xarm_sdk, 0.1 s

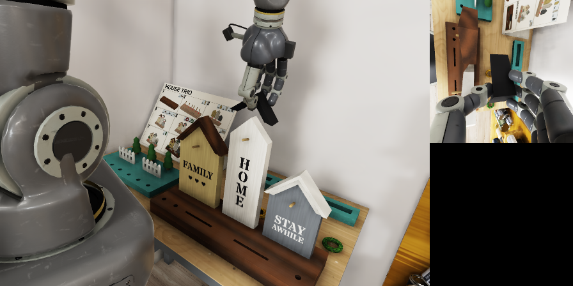R 536 127 354, 26 23 -94, 92 24 31, 29, tips 0 -25 174, 30 22 177, 0 27 179, -30 22 177. Base. Camera 41 -315 492, 60 71 -38, 78 -62 8
arm.set_servo_cartesian([536.0, 127.0, 353.9, 161.5, -8.4, 107.7])
arm.set_gripper_position(159)
arm.move_thumb(0.0, -24.6, 174.4)
arm.move_index(30.3, 21.9, 176.9)
arm.move_middle(0.0, 27.3, 179.0)
arm.move_ring(-30.3, 21.6, 176.8)
base.move(0.0, 0.0, 0.0)

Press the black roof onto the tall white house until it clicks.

arm.set_servo_cartesian([506.9, 98.8, 371.8, 161.7, -5.9, 103.1])
arm.set_gripper_position(77)
arm.move_thumb(0.0, -1.8, 164.8)
arm.move_index(30.3, 12.2, 174.4)
arm.move_middle(0.0, 6.9, 171.5)
arm.move_ring(-30.3, 11.0, 173.6)
base.move(-0.1, 0.0, 0.0)
